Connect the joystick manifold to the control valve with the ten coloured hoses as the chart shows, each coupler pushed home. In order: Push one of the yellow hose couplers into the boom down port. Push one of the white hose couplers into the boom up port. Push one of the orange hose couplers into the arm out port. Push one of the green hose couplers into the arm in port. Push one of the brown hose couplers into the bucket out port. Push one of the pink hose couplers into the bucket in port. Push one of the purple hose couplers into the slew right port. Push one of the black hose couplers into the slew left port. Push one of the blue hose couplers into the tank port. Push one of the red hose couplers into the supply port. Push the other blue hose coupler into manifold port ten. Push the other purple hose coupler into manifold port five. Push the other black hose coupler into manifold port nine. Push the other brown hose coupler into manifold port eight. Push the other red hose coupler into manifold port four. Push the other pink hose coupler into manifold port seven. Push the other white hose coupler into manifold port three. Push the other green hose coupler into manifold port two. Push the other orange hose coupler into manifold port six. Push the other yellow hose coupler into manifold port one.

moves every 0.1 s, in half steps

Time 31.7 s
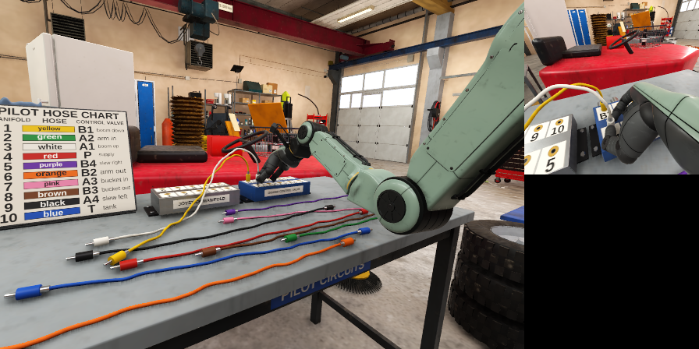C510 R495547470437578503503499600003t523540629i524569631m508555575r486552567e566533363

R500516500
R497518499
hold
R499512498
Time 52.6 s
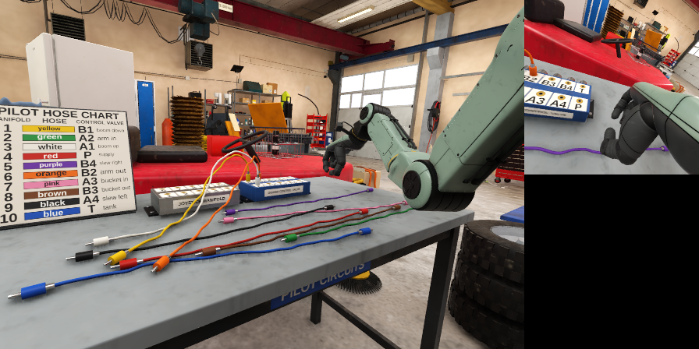C510 R563542487481598508481489598011t522535629i523577631m508553589r487548580e586527376

R614506493507490471500
R612506494507488471500
R612506494509488470500
R612508494509490470500
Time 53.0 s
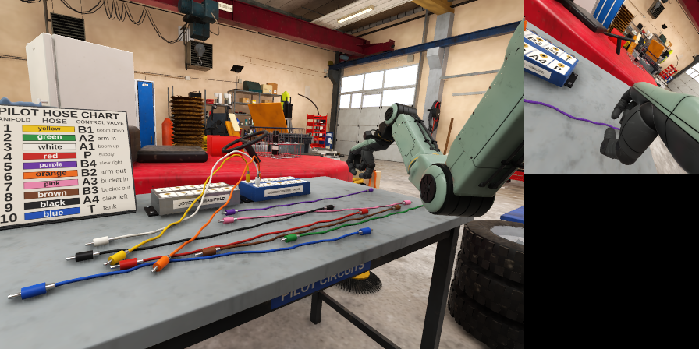C510 R589543486502599514470487595011t522535629i523577631m508553589r487548580e593528374

R612508494507490471500
R614506493507490471500
R614506493509490470500
R612508492509490470500
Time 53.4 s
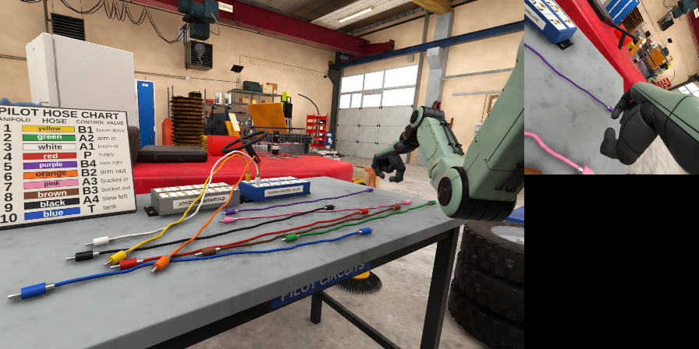C510 R616545485522595521460489591011t522535629i523577631m508553589r487548580e601529371

R612508492507490471500
R614508491510488472500
R612508492510488472500
R604510493508492473500
